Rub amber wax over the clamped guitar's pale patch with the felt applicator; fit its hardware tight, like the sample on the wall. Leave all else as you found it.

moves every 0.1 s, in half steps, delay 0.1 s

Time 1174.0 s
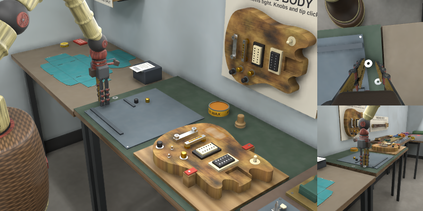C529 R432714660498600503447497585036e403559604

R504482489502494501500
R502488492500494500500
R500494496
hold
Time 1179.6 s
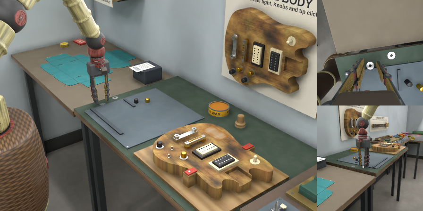C529 R431714662500600500588500548040e401559605

R499512497
R499510497
R499504497
hold
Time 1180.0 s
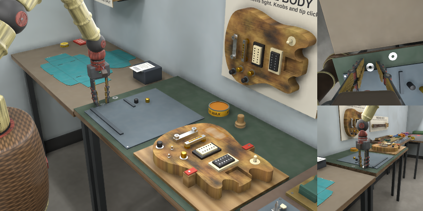C529 R431716662500600500588500548040e401562607

R499500497500500500490
R499500497500500500490
R499500497500500500490
hold
hold
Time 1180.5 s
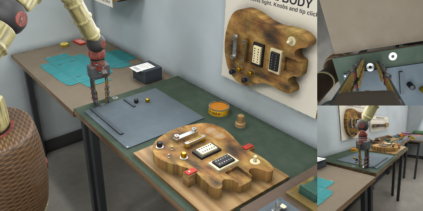C529 R431716662500600500588500548039e402562607

R497500496500500500490
R497500496500500500469
hold
hold
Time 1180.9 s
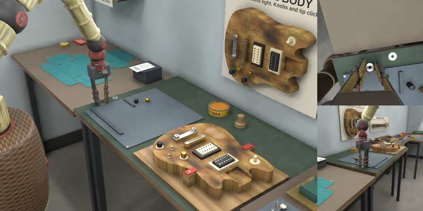C529 R431716662500600500588500548030e402562607

hold
hold
hold
hold
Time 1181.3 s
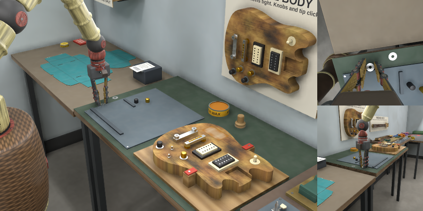C529 R431716662500600500588500548026e402562607

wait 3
R497496496
R497492496
R499482497
R503474495
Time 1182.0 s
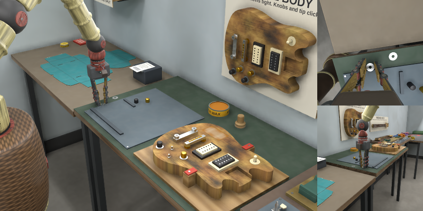C529 R431716661500600500588500548026e401561607

R508468482
R518468464
R534470439
R547474416
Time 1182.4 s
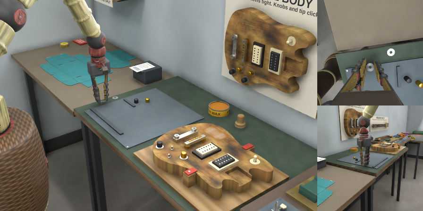C529 R433711658500600500588500548026e402557603

R557474401
R562474393497502501500
R562476388
R564476389
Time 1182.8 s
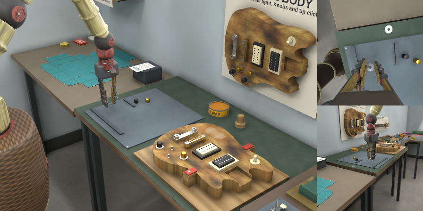C529 R444706638499600500588500547026e409549591

R562478388
R563478387498502499500
R565476388
R564476389
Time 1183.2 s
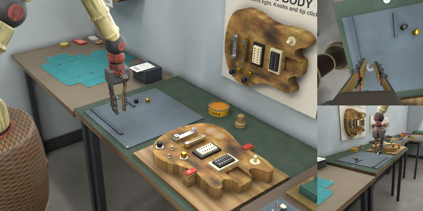C529 R456702617499600500588501547026e417543576

R564476389
R564476389
R565476388498502499500
R565478388
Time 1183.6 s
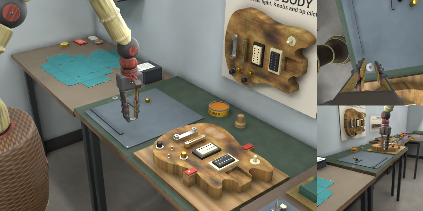C529 R472697590499600500589500546026e423539561

R565476388
R564478389
R564482389
R567486388498502499500
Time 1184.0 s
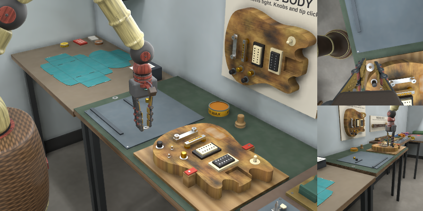C529 R485693566499600501589500546026e428538546

R565496392
R560506401
R548516419
R535520442
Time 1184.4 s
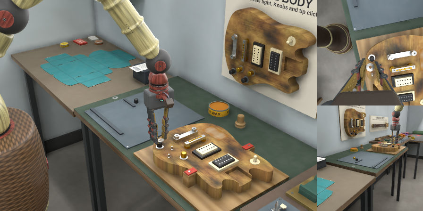C529 R499692543499600501589501545026e434541533

R519518467
R507512488
R501504498
hold
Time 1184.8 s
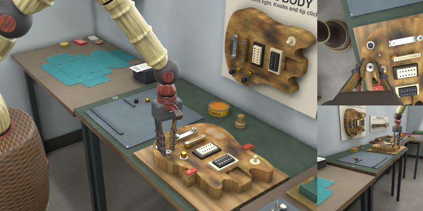C529 R504697534499600500589501545026e439545529

hold
hold
hold
R496498503
R495498504
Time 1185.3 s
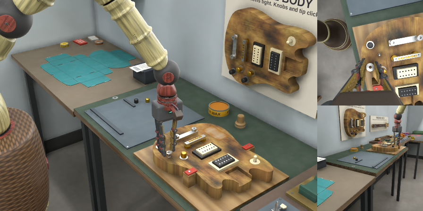C529 R504697534500600500589500545026e439545529

hold
hold
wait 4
R499498502
R499502502501500498500
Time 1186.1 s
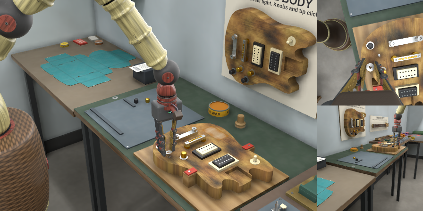C529 R504697534500600500589500545026e439545529

R499506502
R497508501
R499506502
R497506501
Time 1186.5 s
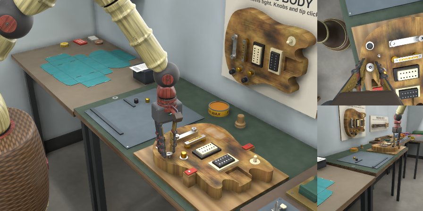C529 R504699534500600500589500545026e440546529

R497508501
R497508501
R497504501
hold
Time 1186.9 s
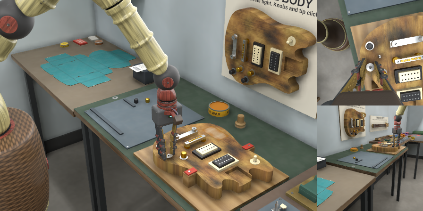C529 R504701534500600500589500545026e441548529

hold
hold
R497496501500500500511
hold
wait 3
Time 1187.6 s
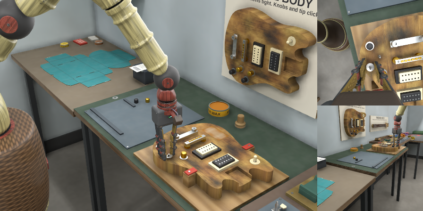C529 R504702534500600500589500545027e441548529

hold
hold
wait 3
R497492501
R497486501
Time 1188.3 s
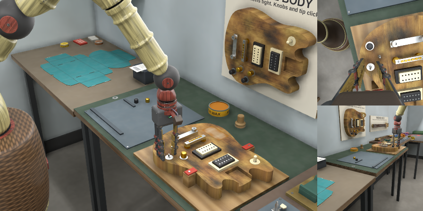C529 R504702534500600500589500545037e441548529

R497478501
R496472503500502500497
R494464515500506500500
R489462533498512499500
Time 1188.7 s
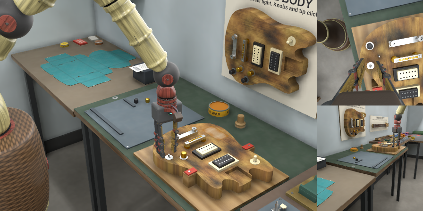C529 R504698534500600500590500544037e439546529

R481466558498520499500
R475476582500528500500
R470488602500536500500
R466498614500542500500
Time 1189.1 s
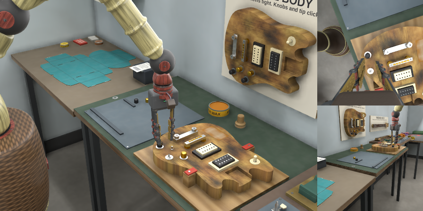C529 R502692544501600500594500534034e434541535

R463506619502542501500
R465508620502542501500
R466512618502544501500
R466514618501544498500
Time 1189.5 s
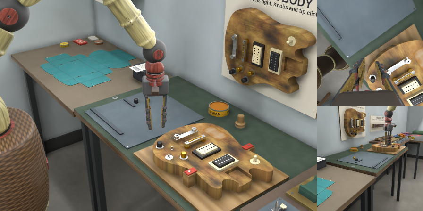C529 R494693572500600499600500500034e431542550

R466516618501542498500
R466514618503542499500
R464516617502544501500
R465514616502544501500
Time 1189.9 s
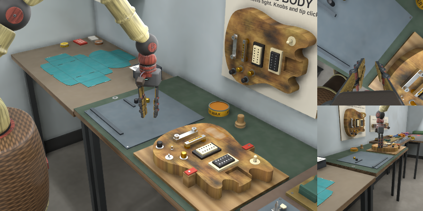C529 R487696598501600499595499468034e428546565

R467514617503544499500
R467514617503544499500
R465516616503542499500
R467516617504542500500
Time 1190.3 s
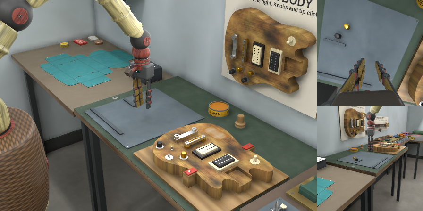C529 R480700624500600498579499439034e425553579

R468514615503542502500
R469514609502540501500
R474514591503534499500
R481514567503526499500
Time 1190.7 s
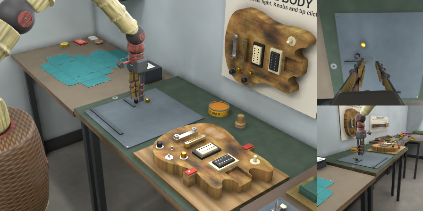C529 R474704650500600498557499418034e421563593

R488508537503516499500
R494504515503508499500
hold
R499498497
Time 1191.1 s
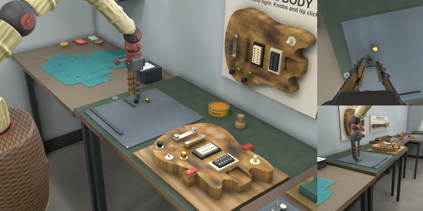C529 R471707660500600499545499411034e420568599

hold
hold
hold
hold
R501494494
